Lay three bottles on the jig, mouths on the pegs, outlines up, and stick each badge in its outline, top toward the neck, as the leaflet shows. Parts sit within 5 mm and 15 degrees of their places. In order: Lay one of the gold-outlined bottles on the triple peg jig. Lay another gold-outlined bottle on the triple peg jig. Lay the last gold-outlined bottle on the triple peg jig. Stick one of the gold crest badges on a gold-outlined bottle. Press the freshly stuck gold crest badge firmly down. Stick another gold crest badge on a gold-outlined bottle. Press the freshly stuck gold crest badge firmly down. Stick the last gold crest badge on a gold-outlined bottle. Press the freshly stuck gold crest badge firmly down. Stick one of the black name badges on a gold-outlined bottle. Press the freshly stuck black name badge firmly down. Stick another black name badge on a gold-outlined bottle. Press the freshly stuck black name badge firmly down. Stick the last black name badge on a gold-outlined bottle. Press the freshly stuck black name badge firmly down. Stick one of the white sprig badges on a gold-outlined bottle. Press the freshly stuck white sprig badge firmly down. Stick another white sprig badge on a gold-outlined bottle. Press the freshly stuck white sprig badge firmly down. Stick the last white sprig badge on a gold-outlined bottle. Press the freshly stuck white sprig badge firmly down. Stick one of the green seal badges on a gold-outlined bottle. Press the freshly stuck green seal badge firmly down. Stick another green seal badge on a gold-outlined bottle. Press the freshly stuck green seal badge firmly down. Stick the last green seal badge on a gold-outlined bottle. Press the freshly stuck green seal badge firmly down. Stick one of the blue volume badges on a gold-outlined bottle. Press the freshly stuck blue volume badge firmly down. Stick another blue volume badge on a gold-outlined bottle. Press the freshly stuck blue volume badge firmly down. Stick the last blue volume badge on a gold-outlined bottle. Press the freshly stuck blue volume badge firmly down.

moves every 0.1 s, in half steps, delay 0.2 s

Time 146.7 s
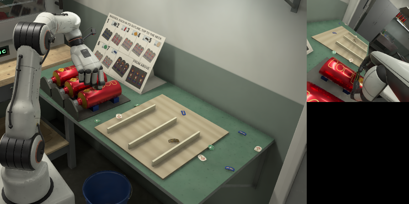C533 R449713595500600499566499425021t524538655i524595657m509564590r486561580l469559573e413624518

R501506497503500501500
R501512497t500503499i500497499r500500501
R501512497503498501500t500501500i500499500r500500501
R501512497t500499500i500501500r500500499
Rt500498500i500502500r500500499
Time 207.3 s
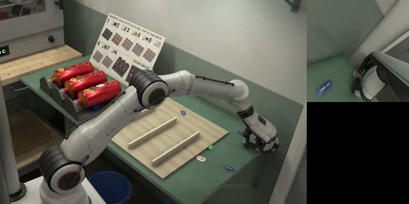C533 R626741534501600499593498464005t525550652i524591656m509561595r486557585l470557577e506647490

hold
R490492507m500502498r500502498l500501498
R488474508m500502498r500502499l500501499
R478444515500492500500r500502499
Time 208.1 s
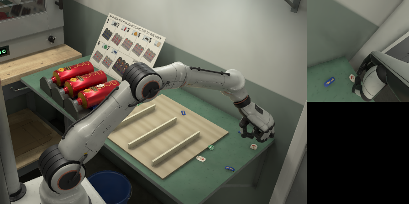C533 R619728538502600499596498472000t525553651i527578652m509564589r486561579l469559572e501641489

hold
hold
R499496498500500500500
Rm500500501
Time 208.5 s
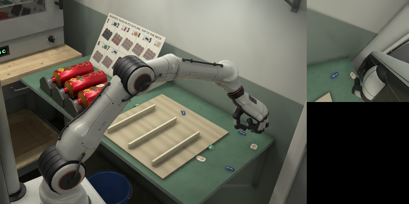C533 R614722541502600499598498479004t524549654i525585657m509562604r486557593l469555584e495634487

hold
R503504496500502500500t500496500i500504500
R515514491500510500500t500490500i499509499
R527524483502520499500t500490501i499509500
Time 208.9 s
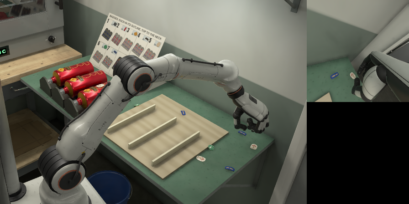C533 R614722540502600499598497479004t524548654i525585657m509561605r486557593l469555584e495634487

R533532480503536501500t500493500i499506500
R528534485503540501500
R516528492500526500500
R506514495
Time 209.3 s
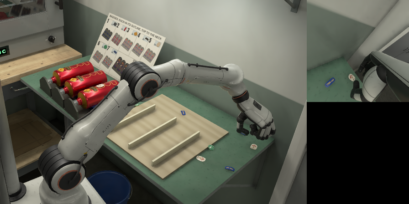C533 R620728537501600500591499459019t524538655i524595657m509562605r486557593l469555584e500641490

R501504497
hold
hold
hold
hold
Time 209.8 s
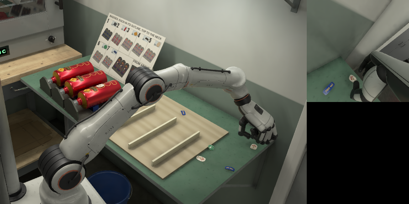C533 R621731537501600499588498453020t524537654i524595657m509562605r486557593l469555584e504646492

R501508497500502500500
R503520496
R503536496500502500500
R504544498
R502538499
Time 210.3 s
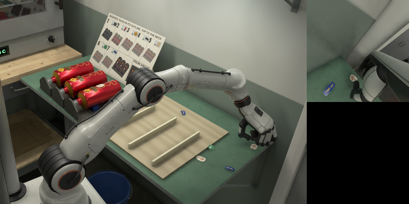C533 R622735537501600499588498452020t524537654i524595657m509562605r486557593l469555584e505647493

R499524498
R496512497
Rt500501501i500501501
Rt500507501i500495501
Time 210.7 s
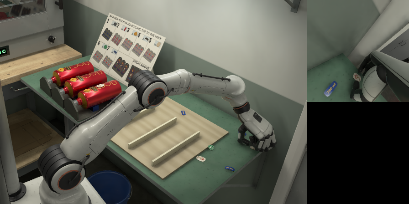C533 R623741537502600499588498452020t524537654i524594656m509562605r486557593l469555584e506650494

Ri501491501
Rt500504501i500496501
Rt500501500i500496501
Ri500498501
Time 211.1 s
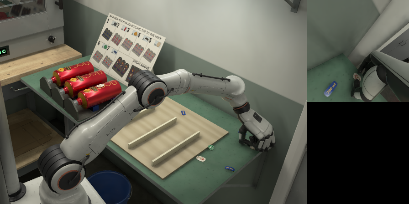C533 R623741537502600500588498452011t524543654i525588656m509562605r486557593l469555584e506650493

Rt500501501
Rt500503501
Rt500504501
Rt501504499i501497499m500500499r500500499l501500499
Rt501508497i501492497m500500495r500500496l501501496
Rt502510496i502490496
Rm500500495r500500496l501501496
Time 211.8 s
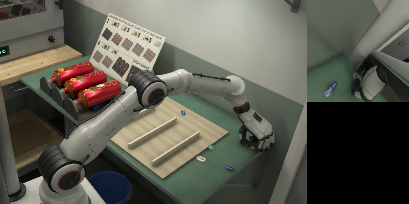C533 R623741537502600500588498452007t524546654i525586656m509562605r486557593l470555584e506650493

Rm500500495r500500496l501501496
Rt501510497r500501496
Rt501509497m500500496r500501496l500501497
Rm500500496r500501496l500501497
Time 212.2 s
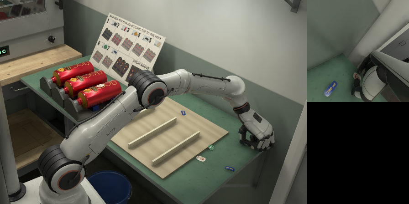C533 R623741536502600500588498452007t524546654i526586655m509562599r486557588l470556579e506650493

R497510499
R497506499i501491497m500500496r500501496l500501497
R497502499m500501497
R496496497m500501497r499501497l500501498
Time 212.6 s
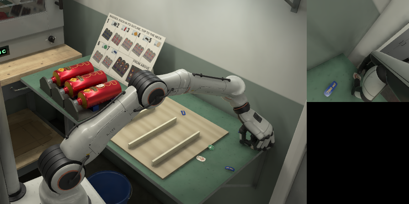C533 R623741537502600500588498452007t524546654i526586655m509562593r486558583l470558575e506650493

R495492498t501508497i501492497m500502498r499502498l500501499
R492492502t501506497i501494497
R476484511498496501500t501503499i501497499m500501499r500502499
R448466525498488505500t500502499i500498499m500500501r500501501l501500501
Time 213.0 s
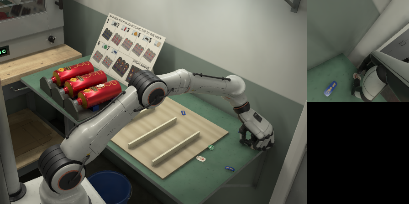C533 R622740536501600499588498452008t524546654i525586656m509563590r486560580l469559572e506649493

R420450538498480510500m500499502r500500502l501499502
R399446548498474514500m500499504r500499503l501499503
R389456555497468517500l501499502
R389464555495464518500t500503499i500497499m500500501
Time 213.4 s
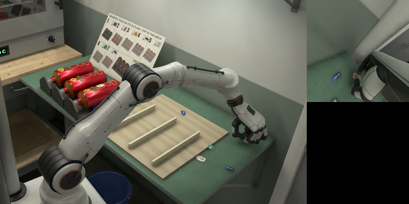C533 R612734542498600498591501459008t524545654i525586656m509564590r486561581l469559573e499642493

R389468555496460520500m500500499r500500499l500500499
R387470556499458521500t501504498i501496498m500501498r500501498l500501498
R387472556499454521500m500501497r500501497
R387474556499450521500t501505498i501495498
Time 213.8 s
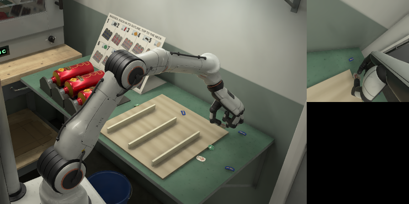C533 R588726554488599493598511485008t524545654i525586656m509563592r486560583l469558575e487631491

R391474556498448519500l500500499
R395476554500446518500
R394478552500444520500
R398480550501442517500
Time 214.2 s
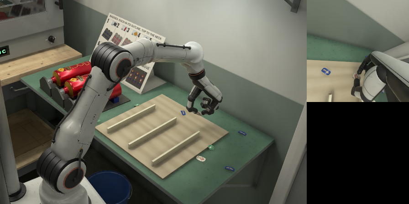C533 R563720566480597484595523520008t525545654i525586656m509564589r486561580l469559573e478625489

R396480551505440515500
R397480549507440514500t500505499
R398480546506440513500r499501499
R399480548508442512500
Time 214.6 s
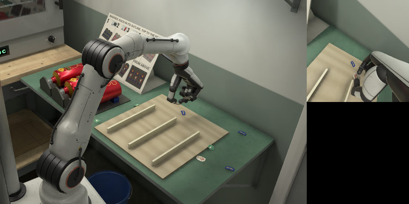C533 R540716577479594474574533559008t525545654i525585656m509564589r486561580l468559572e471622489

R397480549510442511500t500504498l501500500
R394480548511440510500i501496498r500500501
R393482546513442509500m500499501l501500501
R390482548515444508500m500499502r500499502l501499502
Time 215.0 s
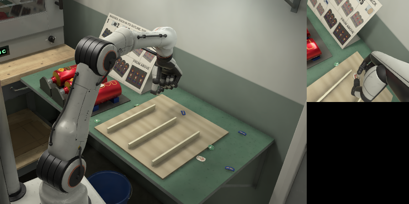C533 R518712588486594470538534586008t525545655i525585656m509564589r485561579l468559572e467621489

R386482549514444507500
R386482549516446506500m500500502
R386486549516452506500
R383486551517454508500
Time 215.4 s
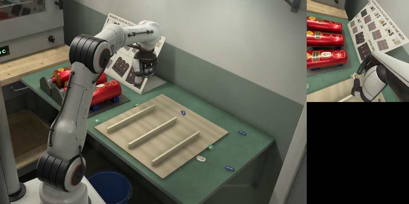C533 R495709599495596473495527596008t524545655i526585656m509563591r486560581l469559574e462621491

R381490552518456505500
R381492552518460505500
R379498553518464505500
R381506552516466506500
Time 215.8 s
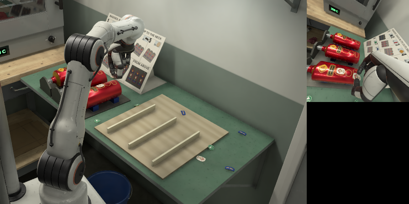C533 R470707611501599483461516591008t524545655i526585656m509563592r486560582l469558574e457622495

R395516545515472504500
R420526533512480503500
R452528520508488503500
R479520508
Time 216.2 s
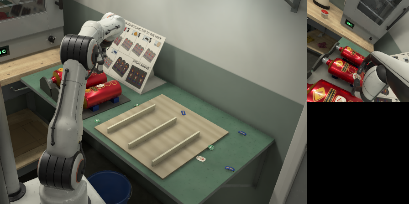C533 R445708623503600494439506579008t524545655i526585656m509563592r486560582l469558574e452626502

R494512501
R499504498t500503499i500497499
R499498498504500503500m500500501r500499501l501500501
R499498498m500499503r500499503l501499502
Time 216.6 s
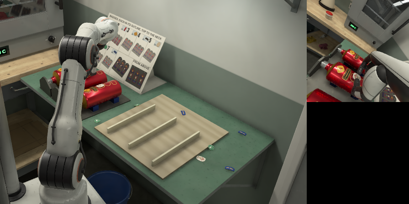C533 R438713626502600497434504575008t524545655i526585656m509563592r486560582l469558574e451627505

Rl501499503
Rm500499503
hold
hold
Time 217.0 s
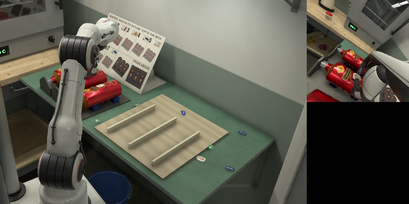C533 R438713626501600498434502575007t524545655i525585657m509562595r486559584l469557576e451627504

R500502496
R501506493t500502499i500498499r500500501
R501508493t500501500i500499500r500500501
R499508494500498500500t500499500i500501500r500500499
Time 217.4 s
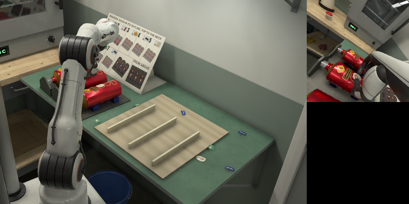C533 R438714626501600498434502575007t524545655i525585657m509562596r486559585l469557577e451627504

Rt500498500i500502500r500500499
Rt500497500i500503500
Rt500495500i499506500m500500503r500500503l500499502
R501494497499500498500t500497500m500500506r500500504l501498504
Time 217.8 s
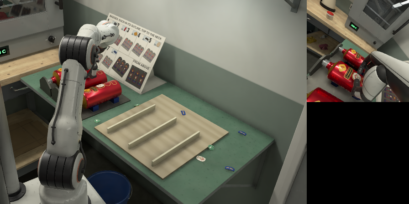C533 R438716625501600498434502575009t524544655i525587657m509562596r486559585l469557577e451627504

R506480490495500494500m500500507r500501504l501498504
R512470483488500488500m500500505r500500503l501499503
R523476474483500484500m500500503r500500503l500500503
R530492466480500481500
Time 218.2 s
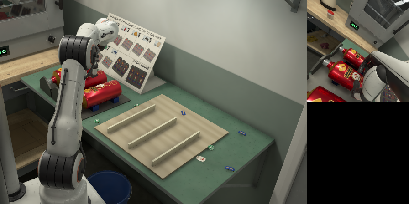C533 R439713624504600495434506575015t524541655i524592657m509562603r486559589l470555581e451627504

R521502475482500484500r500499502l500500502
R506508490487500491500
R501510497493500494500r500499501
R499510498m499500501r500499501
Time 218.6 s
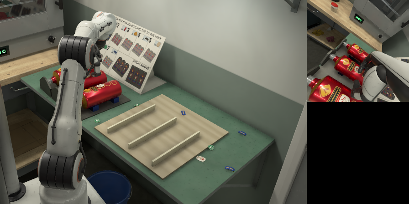C533 R445712618515597483436523573015t524541655i524592657m509562605r486559592l469555584e450628505

R499506498r500499501
Rr500499501
R499494498i500501501
R497486499i500502501
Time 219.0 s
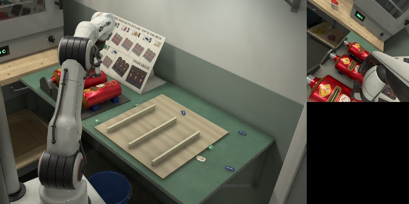C533 R445714618517597481436525573015t524541655i525591656m509561605r486557593l469555584e450629507

R495490503
R492498506
R495508503
R497510499i500499500
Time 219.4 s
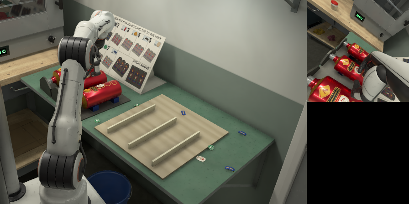C533 R444712619517597481436525573015t524541655i525593657m508561605r486557594l469555584e449629508

hold
hold
Ri499501501
hold
R502502495
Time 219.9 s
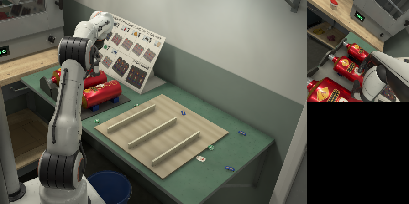C533 R443713620516597481436525573015t524541655i525592656m508561605r486557594l469555584e449630508

R506492493
R510476489t500497500i499504501
R529460473500506500500
R551452454502510499500
R577464433504516500500
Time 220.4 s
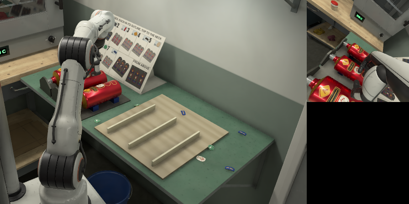C533 R445710618516597481436525573018t524539655i524595657m508561605r486557594l469555584e449629507

R591480422504520500500i500500499
R599494414504524500500
R599502414504526500500
R599508414504528498500
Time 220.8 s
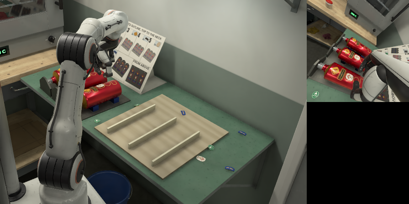C533 R463704604514598483447522582020t524538655i524596657m508561605r486557594l469555584e453620493

R600512413504532498500
R599516414504534500500
R600518413506536499500
R599520414506538499500
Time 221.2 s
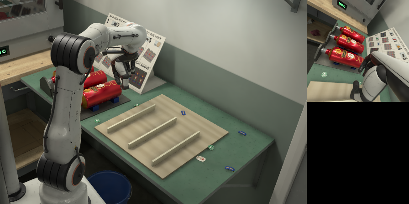C533 R484706585509598485467517593020t524538655i524596656m508561605r486557594l469555584e454614475

R599522414505540497500
R599524414507540497500
R597524415508540498500
R598524416505540497500
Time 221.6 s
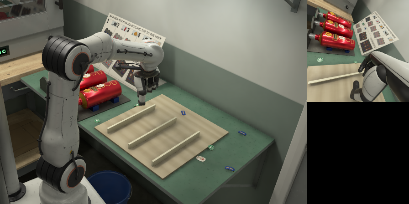C533 R506711567504599489496511599020t524538655i524596656m508561605r486557594l469555584e452611463

R600526413505538497500
R599526414505534497500
R600526413505534497500
R599526416504532498500
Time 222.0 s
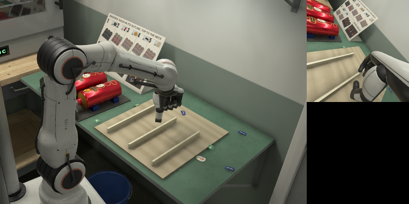C533 R527717548501600495525505597020t524538655i524596656m508561605r486557594l469555584e450610457

R599530416504528498500
R599530416503524496500
R598530416503522496500
R583530428501518497500
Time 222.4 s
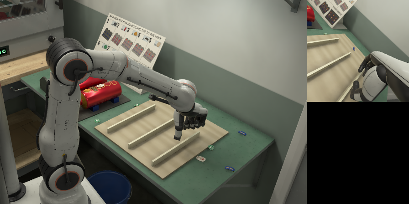C533 R549723530500600499546501589020t524538655i524596656m508561605r486557594l469555584e454611458

R571530440501514497500
R545520463501508497500
R520514482
R506506495
